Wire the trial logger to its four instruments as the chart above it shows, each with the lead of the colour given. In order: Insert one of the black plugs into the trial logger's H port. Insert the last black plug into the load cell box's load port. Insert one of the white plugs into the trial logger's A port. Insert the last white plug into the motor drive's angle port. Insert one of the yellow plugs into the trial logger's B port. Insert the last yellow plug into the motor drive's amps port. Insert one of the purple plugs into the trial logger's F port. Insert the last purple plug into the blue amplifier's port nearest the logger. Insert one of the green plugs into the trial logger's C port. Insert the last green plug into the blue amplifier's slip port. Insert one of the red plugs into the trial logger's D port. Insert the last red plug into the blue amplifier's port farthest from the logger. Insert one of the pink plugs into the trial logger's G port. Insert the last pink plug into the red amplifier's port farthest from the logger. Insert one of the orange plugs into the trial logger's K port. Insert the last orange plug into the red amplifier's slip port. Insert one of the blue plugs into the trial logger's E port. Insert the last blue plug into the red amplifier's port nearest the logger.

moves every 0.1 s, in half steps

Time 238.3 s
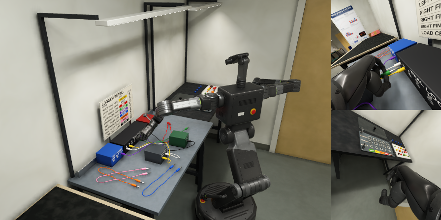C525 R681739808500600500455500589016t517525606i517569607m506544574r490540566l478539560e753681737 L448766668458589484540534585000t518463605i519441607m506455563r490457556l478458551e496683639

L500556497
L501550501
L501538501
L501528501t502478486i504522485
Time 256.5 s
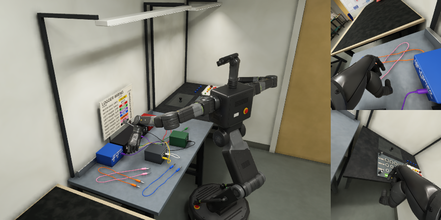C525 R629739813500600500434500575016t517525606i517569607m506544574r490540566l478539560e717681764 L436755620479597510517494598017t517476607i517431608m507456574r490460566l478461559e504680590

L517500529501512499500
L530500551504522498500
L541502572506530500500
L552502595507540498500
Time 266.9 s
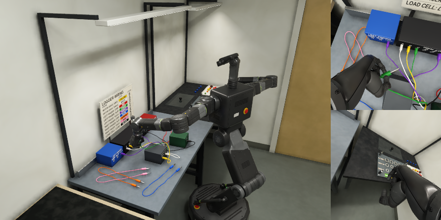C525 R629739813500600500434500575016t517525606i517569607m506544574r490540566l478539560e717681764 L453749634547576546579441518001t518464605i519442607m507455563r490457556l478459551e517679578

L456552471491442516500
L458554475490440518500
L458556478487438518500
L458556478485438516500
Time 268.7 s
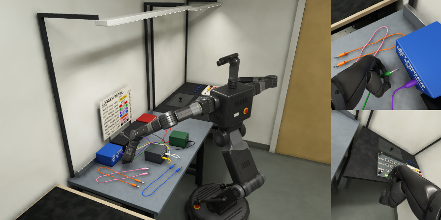C525 R629739813500600500434500575016t517525606i517569607m506544574r490540566l478539560e717681764 L427778625486589543540465585001t518464605i519442607m507455563r490457556l478459551e501682594

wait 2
L500498503
hold
Lt502480489i505521482
L499498501
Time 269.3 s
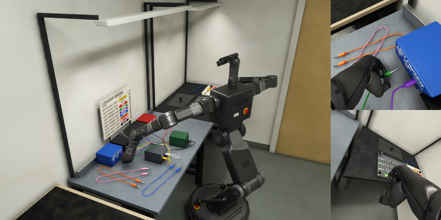C525 R629739813500600500434500575016t517525606i517569607m506544574r490540566l478539560e717681764 L427777625486589543540465585001t518464606i519442607m507455563r490457556l478459551e500682594

L493498505
L486498509499502499500
L484498512497502497500
L482498511
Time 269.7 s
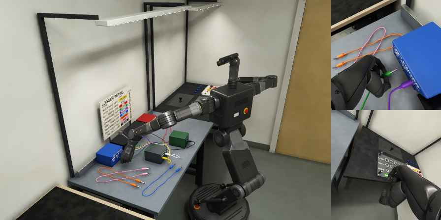C525 R629739813500600500434500575016t517525606i517569607m506544574r490540566l478539560e717681764 L425777627487590542540466585001t518465606i519443607m507455563r490457556l478459551e499682596

L482498511
L483498509
L485498508
L486500506
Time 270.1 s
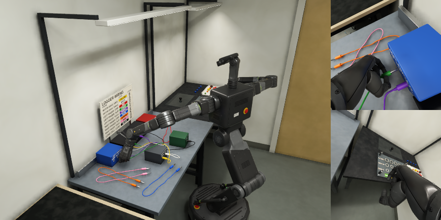C525 R629739813500600500434500575016t517525606i517569607m506544574r490540566l478539560e717681764 L422777628487590542540466585001t518465606i519443607m507455563r490457556l478459551e497683599

L490500505
hold
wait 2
L497498503
L493496505
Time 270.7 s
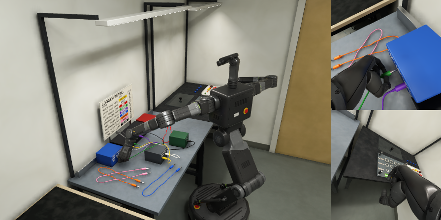C525 R629739813500600500434500575016t517525606i517569607m506544574r490540566l478539560e717681764 L421777629487590542540466585001t518465606i519443607m507455563r490457556l478459551e496683600

L486496506
L481498510
L478498512
L477496514
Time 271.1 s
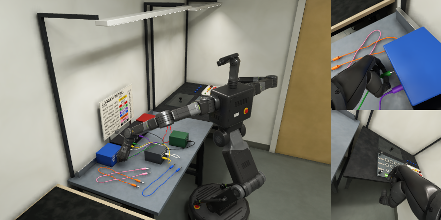C525 R630739813500600500434500575016t517525606i517569607m506544574r490540566l478539560e717681764 L418777629487590542540466585001t517465606i519443607m507455563r490457556l478459551e495684602

L477496514
L471496517
L467496519
L467496519t506479487i504520486
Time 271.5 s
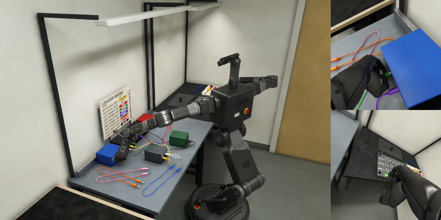C525 R630739813500600500434500575016t517525606i517569607m506544574r490540566l478539560e717681764 L416777631487590541539466586001t513464605i519442607m507455563r490457556l478459551e493685606

L472496516
L482496511
hold
hold
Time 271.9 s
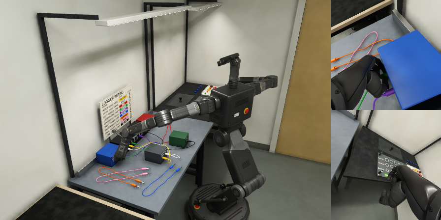C525 R630740813500600500434500575016t517525606i517569607m506544574r490540566l478539560e717681764 L414777631487590541539466586001t513464605i519442608m507455563r490457556l478459551e492686607

hold
L494496503
L503498500
L506498500
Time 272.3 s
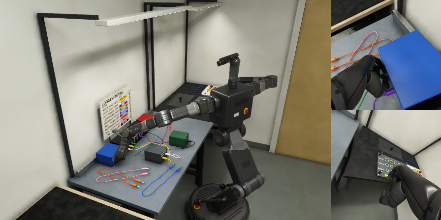C525 R629740813500600500434500575016t517525606i517569607m506544574r490540566l478539560e717681764 L414777631487590542540466585000t514464605i519442608m507455563r490457556l478459551e493685606

hold
hold
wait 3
L501496501
L503496500
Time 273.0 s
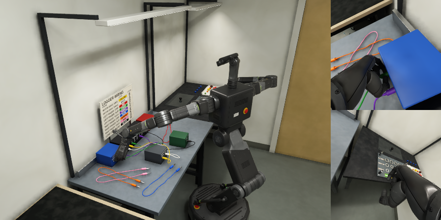C525 R629739813500600500434500575016t517525606i517569607m506544574r490540566l478539560e717681764 L415777631487590542540466585000t515464605i519442608m507455563r490457556l478459551e493685605

hold
hold
Lt503489494i502512493
Lt499500500i500501500
Lt499501500i499499500
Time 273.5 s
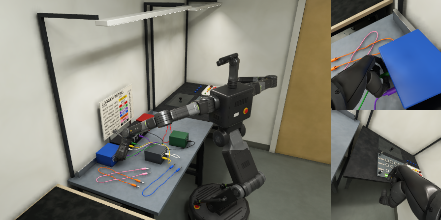C525 R629739813500600500434500575016t517525606i517569607m506544574r490540566l478539560e717681764 L415777631487590542540466585001t516465605i522442609m507455563r490457556l478459551e493685605

L501496501t499501500
Lt500502499i499498499
Lt500503500i500498499
Lt501507501i499494499m500501504r500501504l500500502
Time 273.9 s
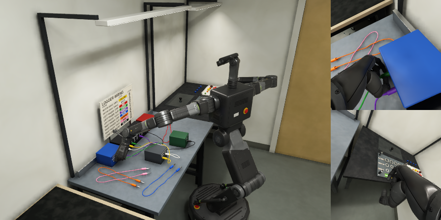C525 R629739813500600500434500575016t517525606i517569607m506544574r490540566l478539560e717681764 L415777631487590542540466585004t515467605i519439608m507455563r490457556l478459551e494685605

Lt502505501m500501506l500501503
Li499497500m500500506r500502507l501502506
Lt501500500m500500506r500500504
L501494501m500501505r500499503l500500503
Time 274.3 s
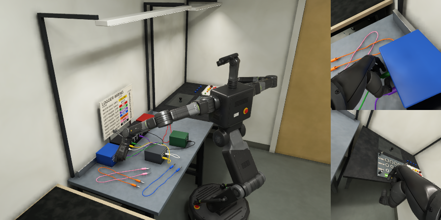C525 R629739813500600500434500575016t517525606i517569607m506544574r490540566l478539560e717681764 L415777631487590542540466585012t517472606i518434608m507455569r490459562l478460555e494685605

L501484501m500501504r500500502l500500502
L507470501
L514458499
L526450507499502501500t500503500i499496500r500501501l501500501
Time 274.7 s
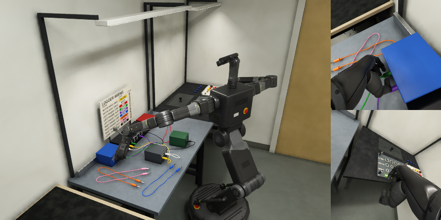C525 R629739813500600500434500575016t517525606i517569607m506544574r490540566l478539560e717681764 L417772631487590542540466585011t517472606i518434608m506457574r490459564l478461558e496683601

L537448522497506500500
L549454544496512502500t500503500i499497500r500501501l500500501
L557468568496516502500
L566478589494520503500r500500501
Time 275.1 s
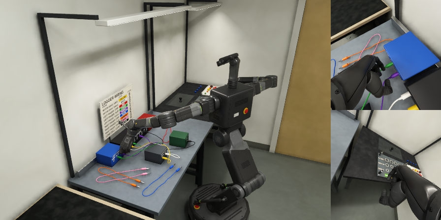C525 R629739813500600500434500575016t517525606i517569607m506544574r490540566l478539560e717681764 L426763639489591540546469583016t517475606i517431608m506457574r490460565l478461559e500681595

L569486603494522503500
L569490608493524505500
L569492608493524505500
L569492608493526505500
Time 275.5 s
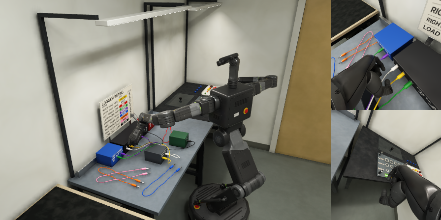C525 R629739813500600500434500575016t517525606i517569607m506544574r490540566l478539560e717681764 L438761657492592538558474577017t517475606i517431608m506457574r490460566l478461559e497682598

L569494608496524504500
Re501500499 L569496608496524504500e469504555
L571500607495524506500e464500570
L569498608495526506500
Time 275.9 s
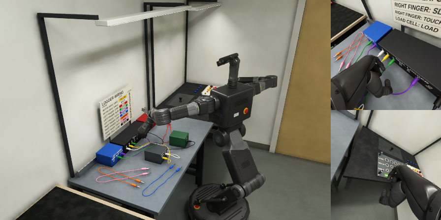C525 R629739813500600500434500575016t517525606i517569607m506544574r490540566l478539560e717681764 L454760682494593535573480565017t517475606i517431608m506457574r490460566l478461559e491683609

L571500607495524506500
L569500608496524504500
L571500607497524506500
L571500607496524507500
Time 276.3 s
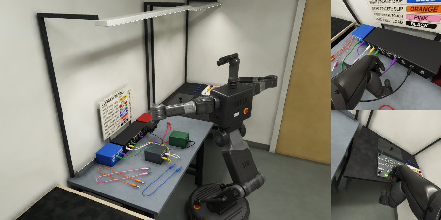C525 R629740813500600500434500575016t517525606i517569607m506544574r490540566l478539560e717681764 L469760703496594533584485552017t517475606i517431608m506457574r490460566l478461559e485685627

L571502607496524507500e487510610
L569506605496524507500e495508614
L568512604499524507500e503510610
L568520601499524507500e513520611
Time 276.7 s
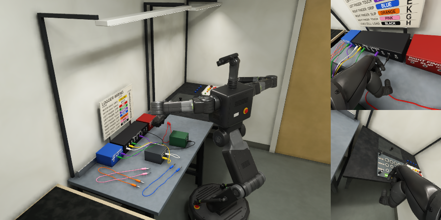C525 R629740813500600500434500575016t517525606i517569607m506544574r490540566l478539560e717681764 L483761725497595531592491537017t517475606i517431608m506457574r490460566l478461559e484687650

L568528601499524507500e521524611
L566532600499524507500e528524606
L566534600499522507500e537528603
L562532593499520507500e542528594
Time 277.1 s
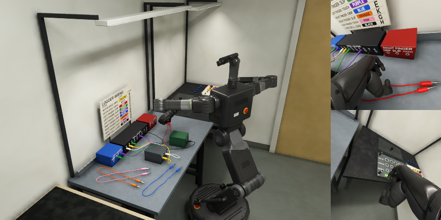C525 R629740813500600500434500575016t517525606i517569607m506544574r490540566l478539560e717681764 L497768746497595530598496522017t517475606i517431608m506457574r490460566l478461559e489692673

L555528582500520506500e542526581
L543522563502516504500e534520558
L529514542502510504500e526514540
L517508523500506503500
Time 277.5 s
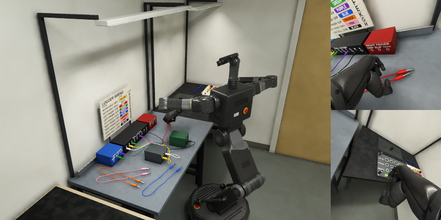C525 R629740813500600500434500575016t517525606i517569607m506544574r490540566l478539560e717681764 L506773760497595530599500511017t517475606i517431608m506457574r490460566l478461559e497697686

hold
hold
hold
hold
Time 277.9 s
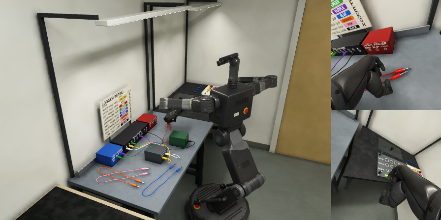C525 R629740813500600500434500575016t517525606i517569607m506544574r490540566l478539560e717681764 L507774762496595530600501510017t517475606i517431608m506457574r490460566l478461559e498697687

hold
L497498497
L496498496
hold
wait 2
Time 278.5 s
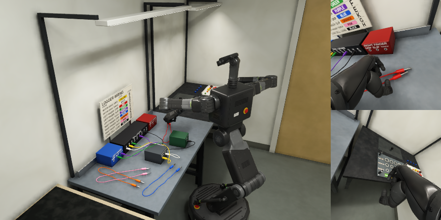C525 R629740813500600500434500575016t517525606i517569607m506544574r490540566l478539560e717681764 L506774761496595530600501510017t517475606i517431608m506457574r490460566l478461559e497697687

L503502494501500499500t500499500
L505506488t501494498i501506498m500500499r500500499l501500499
L506516484t500498500i500502500m500500501r500501500l501500500
L503524484t500496499i500504499m499500500r500500499
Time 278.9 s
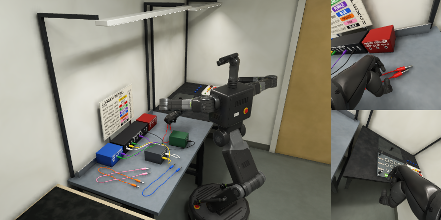C525 R629740813500600500434500575016t517525606i517569607m506544574r490540566l478539560e717681764 L507776760497595531600500509012t517472606i517434607m506457574r490460566l479461559e497698686

L502534489501500499500t501490497i502509496m500500498r500500498l500500498
L500538494t500501500i500501500m500500501r500499500l500500501
L499534501t501496499i501505499m500500499r500500499l500500499e510516509
L499530507t500505502i499495503m500500502r500500502l500500501
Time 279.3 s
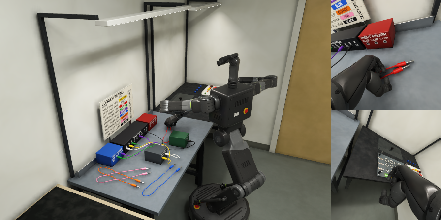C525 R629740813500600500434500575016t517525606i517569607m506544574r490540566l478539560e717681764 L507783759498595531600499509005t518468605i518439606m506457573r490460565l479461559e498702686

L499516516l500500501
L500510521r500500501
L497502527
L497500527
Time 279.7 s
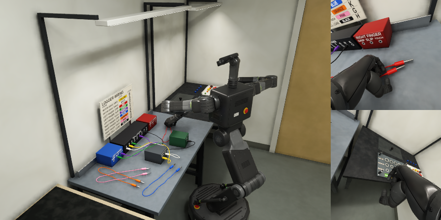C525 R629740813500600500434500575016t517525606i517569607m506544574r490540566l478539560e717681764 L507785764497595531600500509010t518471606i518435608m506457574r490460566l479461560e501704689

L496500523
L498500517
L498500509
Li499499500
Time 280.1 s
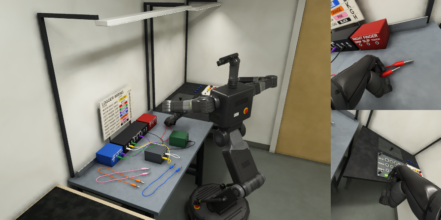C525 R629740813500600500434500575016t517525606i517569607m506544574r490540566l478539560e717681764 L507785767498595531600499510010t518471606i518435608m506457574r490460566l479461560e503705692

hold
Lt500498500i500502500
Lt500495500i501504500
hold
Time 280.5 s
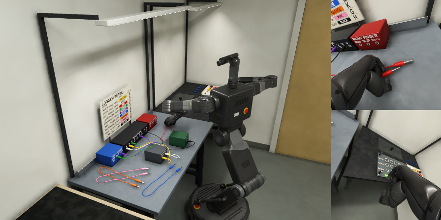C525 R629740813500600500434500575016t517525606i517569607m506544574r490540566l478539560e717681764 L507785767497595531600500509007t518468606i518436607m506457574r490460566l479461560e503705692

Li501505500
Li500504500
Li500504500
Lt500502500i499500500
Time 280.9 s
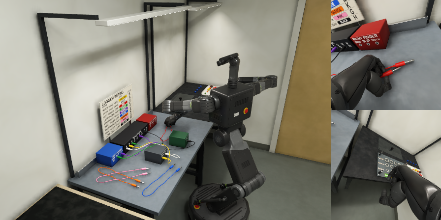C525 R629740813500600500434500575016t517525606i517569607m506544574r490540566l478539560e717681764 L507785767497595531600500509003t518467606i518440608m506457574r490460566l479461560e503705692

Lt501493496i502509496m500500498r500500498l500500499
Lt502483490i504517490m500500497r500500497l500500497
Lt503477486i505521486m500500497l501500497
Lm500500497r500500497
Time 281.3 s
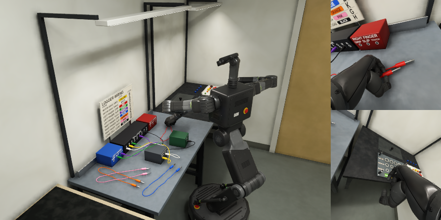C525 R629740813500600500434500575016t517525606i517569607m506544574r490540566l478539560e717681764 L507786767498595531600500509000t518465605i519442606m506457571r490460563l479461557e503705692

Li505520487m500500497r500500497l501499498
Lm500500497l501500498
Lt503479487m500500497r500500497l500500498
Li505521486m500500497l500500498
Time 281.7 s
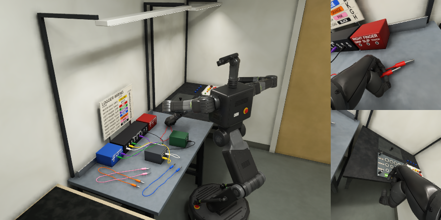C525 R629740813500600500434500575016t517525606i517569607m506544574r490540566l478539560e717681764 L507785767498595531600500509000t518464605i518442607m507457568r490460560l479460555e503705692

hold
L499496499t503478486i505522485m500500497r500499497l500499498
L499490499
L499478499
